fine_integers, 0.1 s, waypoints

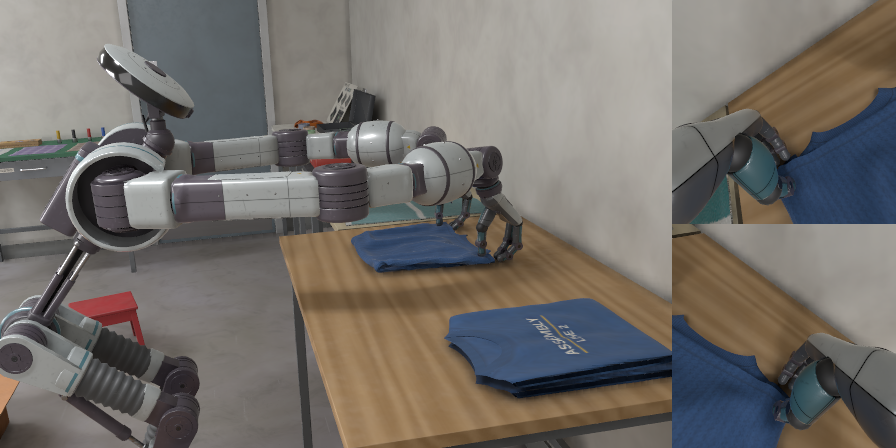R 997 -145 30, -30 0 -95, 95 0 -30, 29, tips 21 33 153, 30 82 154, 6 83 154. L 992 161 28, -31 0 -95, -95 0 31, 28, tips 21 -34 153, 30 -82 154, 6 -83 154. Base. Camera 292 -1666 608, 18 94 -28, 98 -20 -5
99678,-14467,3015,-20522,-20553,3171,2887,2116,3326,15287,2973,8250,15437,580,8257,15393,99220,16103,2837,20516,-20489,-3258,2839,2138,-3373,15315,3000,-8247,15435,591,-8255,15420,0,0,0

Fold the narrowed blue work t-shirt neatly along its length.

99181,-14504,2986,-20546,-20585,3015,2897,2104,3239,15279,2973,8353,15423,530,8229,15412,98718,16083,2780,20534,-20533,-3110,2843,2135,-3385,15314,3002,-8321,15444,587,-8321,15445,52,-26,-7
